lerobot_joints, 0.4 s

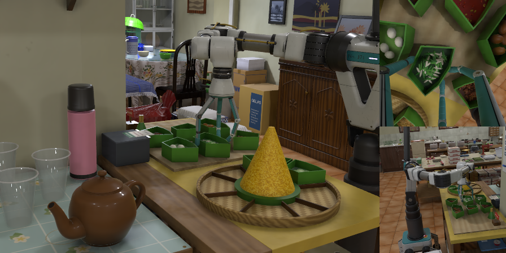R joints 105 64 -97 115 -87 88 54, 459 -242 47, -1 0 -100, -100 5 1, 70, tips 0 -83 197, 19 9 200, -18 9 200. Torso joints 243. Base. Camera 1340 880 463, -54 -80 -25, -83 56 3
{"j1.pos": 104.7, "j2.pos": 64.1, "j3.pos": -96.6, "j4.pos": 114.8, "j5.pos": -87.5, "j6.pos": 88.4, "j7.pos": 53.5, "grip.pos": 40, "thumb_x.pos": 0.0, "thumb_y.pos": -82.9, "thumb_z.pos": 197.3, "index_x.pos": 18.9, "index_y.pos": 9.2, "index_z.pos": 199.7, "middle_x.pos": -18.5, "middle_y.pos": 8.9, "middle_z.pos": 199.9, "t1.pos": 243.0, "forward.pos": 0.0, "left.pos": 0.0, "turn_left.pos": 0.0}

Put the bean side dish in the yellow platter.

{"j1.pos": 105.1, "j2.pos": 64.0, "j3.pos": -96.2, "j4.pos": 114.8, "j5.pos": -87.1, "j6.pos": 88.9, "j7.pos": 53.6, "grip.pos": 31, "thumb_x.pos": 0.0, "thumb_y.pos": -68.6, "thumb_z.pos": 199.6, "index_x.pos": 9.8, "index_y.pos": -3.0, "index_z.pos": 195.4, "middle_x.pos": -11.4, "middle_y.pos": -2.0, "middle_z.pos": 196.1, "t1.pos": 243.1, "forward.pos": 0.0, "left.pos": 0.0, "turn_left.pos": 0.0}
